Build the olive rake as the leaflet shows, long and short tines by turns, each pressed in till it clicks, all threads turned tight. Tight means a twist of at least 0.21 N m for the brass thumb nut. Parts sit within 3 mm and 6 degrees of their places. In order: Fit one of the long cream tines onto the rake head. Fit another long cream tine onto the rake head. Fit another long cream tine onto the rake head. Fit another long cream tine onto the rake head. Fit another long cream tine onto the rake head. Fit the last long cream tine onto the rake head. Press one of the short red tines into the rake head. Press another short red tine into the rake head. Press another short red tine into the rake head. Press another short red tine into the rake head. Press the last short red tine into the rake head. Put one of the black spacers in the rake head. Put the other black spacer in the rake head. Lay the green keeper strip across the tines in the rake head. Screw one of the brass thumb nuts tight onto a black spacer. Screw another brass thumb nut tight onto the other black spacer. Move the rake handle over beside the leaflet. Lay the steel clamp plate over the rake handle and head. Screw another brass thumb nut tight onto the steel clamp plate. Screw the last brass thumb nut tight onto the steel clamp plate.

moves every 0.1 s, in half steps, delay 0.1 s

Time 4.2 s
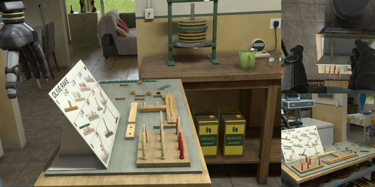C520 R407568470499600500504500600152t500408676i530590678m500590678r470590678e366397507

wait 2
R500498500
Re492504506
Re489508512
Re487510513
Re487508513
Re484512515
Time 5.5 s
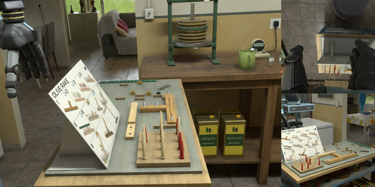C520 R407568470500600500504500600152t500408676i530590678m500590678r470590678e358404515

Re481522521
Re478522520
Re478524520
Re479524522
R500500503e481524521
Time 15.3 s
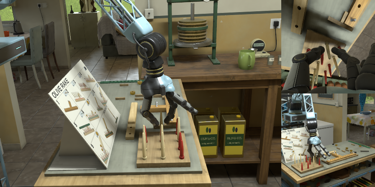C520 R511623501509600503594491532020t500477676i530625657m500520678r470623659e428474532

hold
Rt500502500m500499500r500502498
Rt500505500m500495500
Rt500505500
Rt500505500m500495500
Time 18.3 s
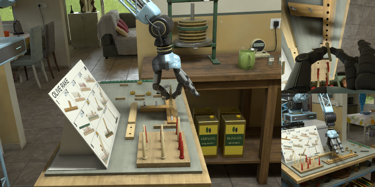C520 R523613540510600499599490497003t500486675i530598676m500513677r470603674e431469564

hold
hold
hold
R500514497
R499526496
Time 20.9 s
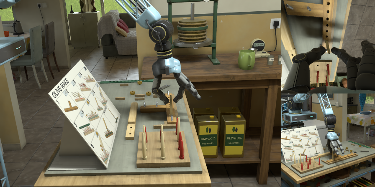C520 R523611538510599499599490498021t500477675i530611668m500521677r470614666e429467562

R505458417501520502500i500511492r500505496
R505490397500522500500i500507494r500507494
R505508391500522500500
R505516394500520500500
R505514394500520500500i500504496r500504496
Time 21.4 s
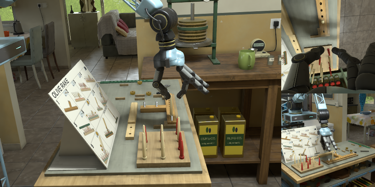C520 R524604513509600498598490480022t500476676i530621660m500522678r470621660e430470551

R503512398500520500500i500505496
R504512405500518500500
R504510428499514498500r500505496
R501506450499510498500i500501499
R500502474r500504496
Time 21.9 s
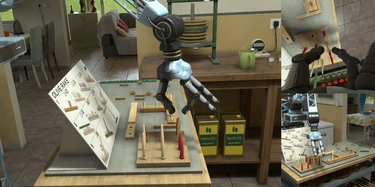C520 R526607489509600497593491465022t500476676i530625657m500521678r470623659e432479539

Rr500501499
R501500502
hold
hold
hold
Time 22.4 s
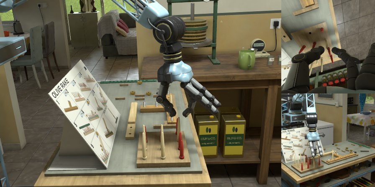C520 R526607487509600496593490464022t500476676i530625657m500521678r470625656e432479539

R499520498t500501500m500498500r500499501
R498540497t500504499i500497502m500493498r500496503
R498558497t500501500i500499500m500498500r500499501
R499560498i500501499m500501500r500501499
R500550500r500502498
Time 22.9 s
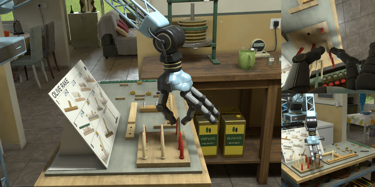C520 R525618487509600497593490464017t500478675i530623658m500518677r470624658e434485537

R500536500
R500518500
R497506500
hold
Rt500501500m500499500
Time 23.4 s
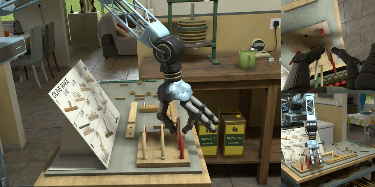C520 R525623487509600496593490464020t500478676i530625656m500521678r470624657e435488537

Rt500504500m500496500
hold
Rt500504500m500496500
Rt500504500m500495500
Rt500504500
Rt500504500m500495500
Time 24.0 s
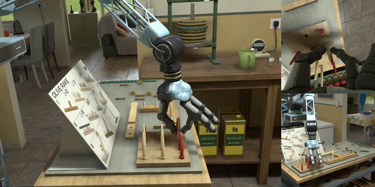C520 R525623487509600497593490464010t500482676i530625656m500515678r470624657e435488537

Rt500504498i500499501m500492497r500500501
Rt500514493i500493506m500476488r500495504
Rt500524487m500463477r500493506
Rt500528485i500493506m500459474r500493506
Rt500528485i500492506m500459474r500492506
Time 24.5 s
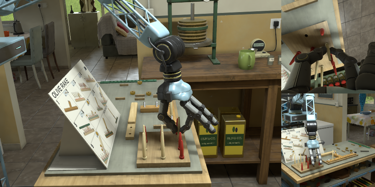C520 R525623487509600497593490464004t500485674i530619662m500512677r470619662e435488537

Ri500492506m500458473r500492506
Rt500528485i500492506r500492506
Ri500492505m500457472r500492505
R500496500t500529484i500492505m500456471r500492505
R501474502i500492505r500492505e497486512
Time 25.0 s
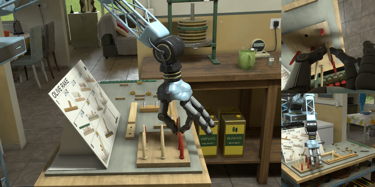C520 R525623487509600497593490464003t500486674i530607670m500512677r470607670e435488537

R501448504i500492505r500492505
R499424518i500493504r500492504
R499412537i500496502r500495503
R497424567500492500500
R499444588498482501500i500499500r500497501
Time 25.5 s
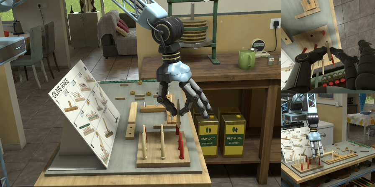C520 R525605495510599497593489466003t500486674i530599675m500512677r470599675e431474544

R499458601500480503500i500498500r500499500
R499464601501482502500
R497468602501484502500i500497501r500498500
R497468605501484502500
R498468607500484500500
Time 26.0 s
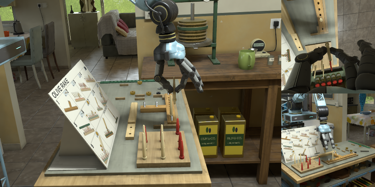C520 R524595523510599498598490482003t500486674i530596676m500512677r470595676e426462558

R498470604500484500500
R499482601501482502500
R499502595501482502500e498494545
R501536571500488500500
R499566544
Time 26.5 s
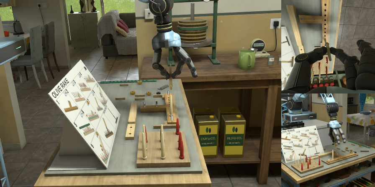C520 R524594548510599499599490497003t500486674i530595676m500512677r470594676e424458570

R499584518
R501584504
R500566500
R500546500500500500500
R500524497
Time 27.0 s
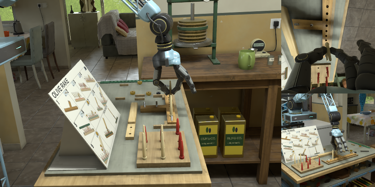C520 R524613551510600500599490497003t500486674i530595676m500512677r470594676e430469570

hold
hold
R498500501
R498502501
R500514500
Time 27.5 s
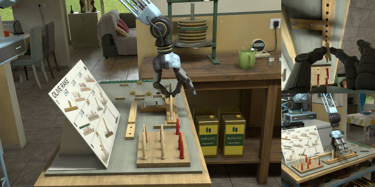C520 R524614551510600500599490497003t500486674i530595676m500512677r470594676e431469570

R499524498
R499528498
R500522500
R500520500
R499524498
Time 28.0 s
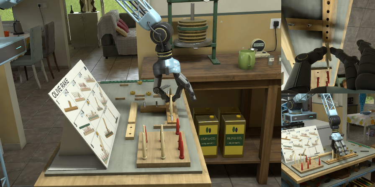C520 R524620550510600500599490497003t500486674i530595676m500512677r470594676e433473569

R499528498
R500526500
R498522501
hold
hold
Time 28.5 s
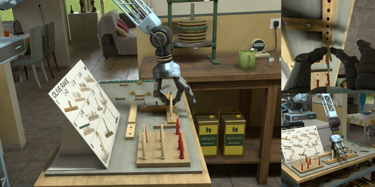C520 R524623550510599500599490497003t500486674i530595676m500513677r470594676e434475569

R500510500t500515493m500475488
R500504500t500499500m500499500
R500502500m500500501
Rm500501500
Rt500500499
R500496500t500499500i500502499m500500499r500502499
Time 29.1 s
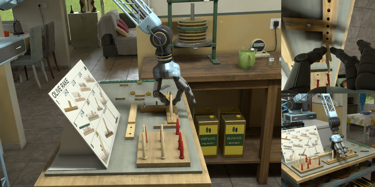C520 R524623550510600500599490497007t500484674i530595676m500515678r470594676e434475569

R500474500t500495500i500504498m500504499r500504498
R500446497t500493501i500515492m500506500r500514493
R498418488t500492501i500520488r500522488
R494410474t500496501i500520488r500520488
R489428442500510500500t500498501i500516489r500515490
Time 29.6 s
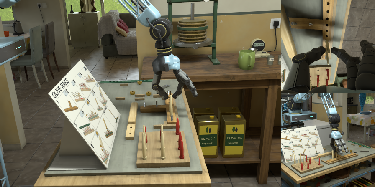C520 R523610549510599499599490497020t500478675i530610668m500520677r470611668e428465568

R483458414501520502500i500510492m500501501r500510492e485478471
R480486395501524502500
R480504391501522502500i500503497r500503497
R480510391500522500500i500505496r500503497
R481510393500522500500
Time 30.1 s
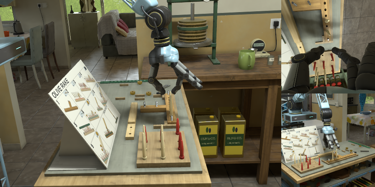C520 R519603524509600498597490480022t500476676i530621661m500522678r470622660e426463557

R481510393500520500500i500504496r500505496
R480510391500520500500i500501499
R480508391499522498500r500503497
R481508393499522498500
R480510398498520501500
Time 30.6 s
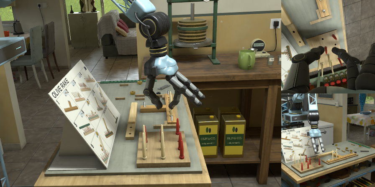C520 R514605495509600497591490460022t500476676i530625657m500522678r470625657e427467543

R482510404498518501500e506526462
R487506426500514500500e503520472
R491504451500510500500
R496502475
R499500493499502498500
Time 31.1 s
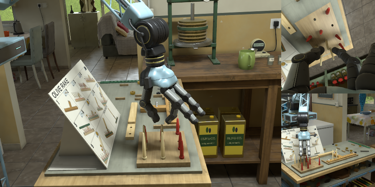C520 R510607474508600495585491448022t500476676i530625657m500522678r470625656e428473535

hold
hold
R497520500t500501500m500499500
R497542500t500502500i500499501m500495499r500499501
R497558500t500500501i500499500m500499500
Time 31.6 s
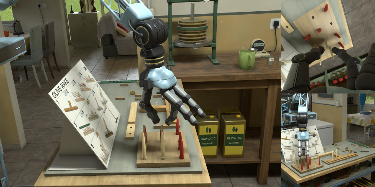C520 R510610474508600495585490448021t500477675i530625657m500521678r470625656e429475534

R500560500i500499500
R498552501i500501499
R500538500
R500518500t500501500
hold
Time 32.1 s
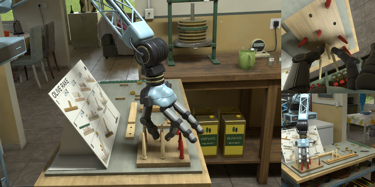C520 R510623474508600495585490448021t500476676i530625656m500520678r470624657e431482532

hold
Rt500503500m500498500
Rt500506500m500495500
hold
Rt500506500m500495500
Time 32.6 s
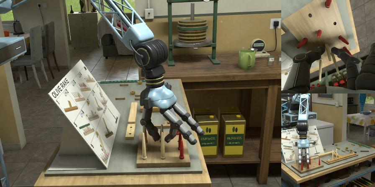C520 R510623474509600495585490448014t500480676i530625656m500518678r470624657e431481532

Rt500506500m500495500
Rt500506500m500495500
Rt500507497i500498502m500490496
Rt500518491i500493506m500472485r500494505
Rt500528483m500456471r500493506
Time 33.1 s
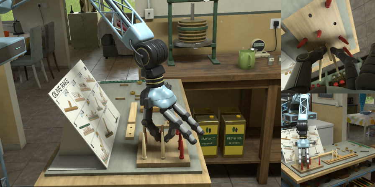C520 R510623474509600495585490448006t500485677i530625657m500515679r470624657e431481532

Rt500531481i500493506m500454468r500493506
Rt500531482i500492506m500453469r500492506
Ri500492506r500492506
Ri500492506r500492506
Ri500492505r500492505
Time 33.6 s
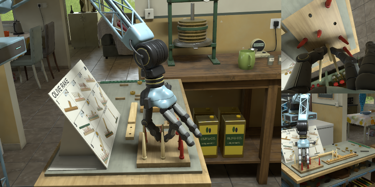C520 R510623474509600495585490448004t500487675i530613666m500514678r470613667e431481532

Ri500492505r500492505
R500496500
R500472500i500493504r500493504
R498444501
R500418513
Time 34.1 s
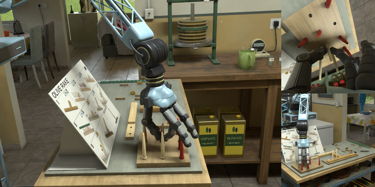C520 R510619474509599495585490448004t500487675i530603673m500514678r470602673e430477533

R504406527500498500500i500496502r500497501
R510414554501492502500
R514434581500484503500r500498501
R519458600498480501500i500498501m500453468r500496501
R518476609500480500500
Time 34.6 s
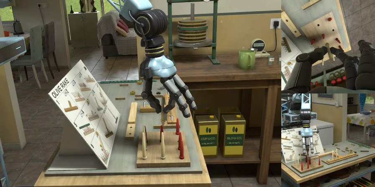C520 R512599488509599495589490455004t500487675i530598675m500514678r470598675e425463544

R518482609501482502500e496478559
R518482609501482502500
R520482612500480500500
R518482609500482500500
R519480607501482502500
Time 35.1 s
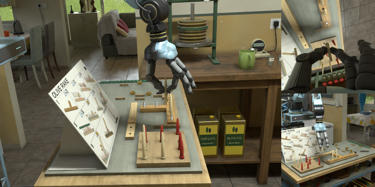C520 R517594518510599497595490472003t500487675i530597676m500514678r470594676e423457559

R519480610501482502500
R519482610500480500500
R518484609500480500500
R518494606500480500500
R518512596500480500500
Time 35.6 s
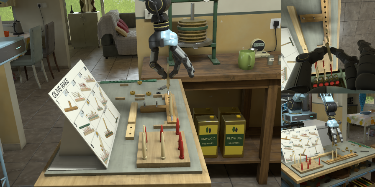C520 R522589547510600499599490489003t500487675i530597676m500514678r470594676e421455572

R513542574503486500500
R507570548e524540524
R503586520e529548518
R502586506499500498500e528546503
R500570500
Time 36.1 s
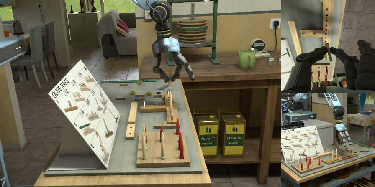C520 R524604562509600500600491497003t500487675i530597676m500514678r470594676e428466577

R500550497
R499526498
hold
hold
hold
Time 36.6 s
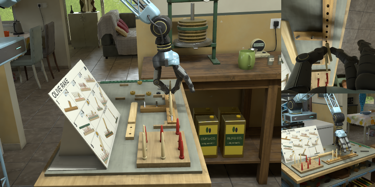C520 R524614562510600500599490497003t500487675i530597676m500514678r470594676e430469577

R499514498502500499500
R499528498500500497500
R498530497500500497500
R498522501
R500520500
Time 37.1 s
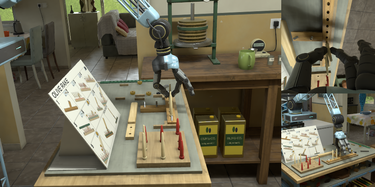C520 R524619561511599500599489497003t500487675i530597676m500514678r470594676e431472576

R500524500
R500528500
R500526500
R497522500
hold
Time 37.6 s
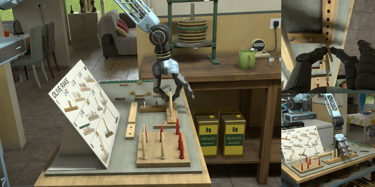C520 R524623562512599500599488497003t500487675i530597676m500514677r470594676e433474575

hold
R500510500t500516493m500474488
R500504500t500499500m500499500
R500504500m500500501
Rm500501500
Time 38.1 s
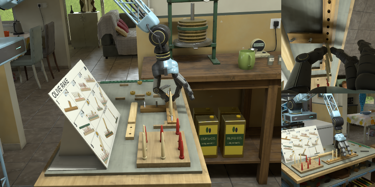C520 R524623562512599500599488497007t500485675i530597676m500516678r470594676e433474575

Rt500500499
R502496499t500499500i500502499m500500499r500502499
R502472499t500495500i500503498m500503499r500504498
R499444496t500491500i500515491m500506499r500516491
R493418488t500490500i500519488r500520489
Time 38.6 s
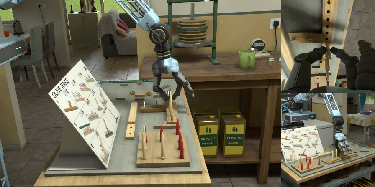C520 R524618561512599500599488497014t500481675i530601673m500519677r470599674e431470575

R489408473t500494501i500518488m500503501r500517490
R481426441t500498501i500514489r500515490
R471458413i500509493r500510492
R466488397i500506495r500508493
R465502392i500504497r500505496e492490445
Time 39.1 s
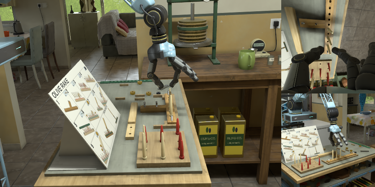C520 R518602544512599500599488497023t500476676i530623658m500522678r470622659e424458565

R464508393e495494445
R464508393e494496441
R462508392500500503500e493498437
R464508391e492502435
R464508393e490504436
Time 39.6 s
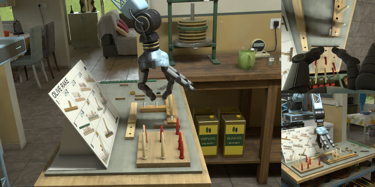C520 R508604515511599501599489498023t500476676i530625657m500522678r470625657e422457549

R464508393e489504438
R464508393498500501500e489506438
R465508395
R466508399
R468506405
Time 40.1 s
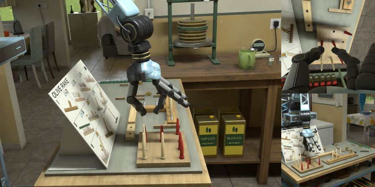C520 R499606487510600500599490498023t500476676i530625657m500522678r470625657e418459531

R474506426
R483504450
R493502475
hold
hold
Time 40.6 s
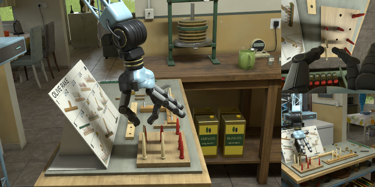C520 R495607474510600500599490498023t500476676i530625657m500522678r470625657e417461524

hold
hold
R500520500t500501500m500498500
R498540501m500499500
R500558503
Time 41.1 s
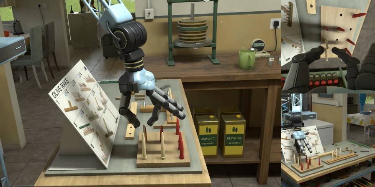C520 R495612475510600500599490498021t500476676i530625657m500521678r470625657e418463523

R500560500
R500550500
R500536500
R500518500
hold
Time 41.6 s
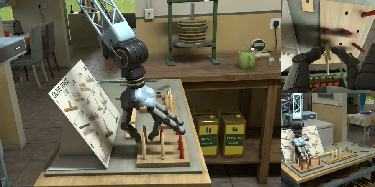C520 R495623475510600500600490498021t500477676i530625657m500521678r470625657e422471521

hold
Rt500502500m500497500
Rt500505500m500494500
Rt500505500
Rt500505500m500494500
Rt500505500m500494500
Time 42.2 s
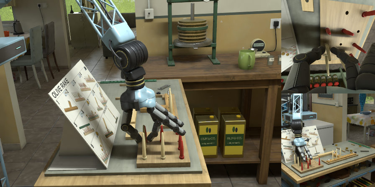C520 R495623475510600500599490498012t500481676i530625657m500516678r470625657e421471520

Rt500505500m500494500
Rt500506498m500491496
Rt500517492i500496503m500473485r500496503
Rt500528484i500493506m500457471r500493506
Rt500531482i500492507m500454468r500492507
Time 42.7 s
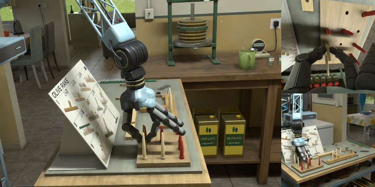C520 R495623475510600500599490498005t500484676i530623659m500512678r470623659e421471520

Rt500531482i500492506m500454468r500492506
Ri500492506r500492506
Rt500530483i500492506r500492506
Ri500492505r500492505
Ri500492505r500492505
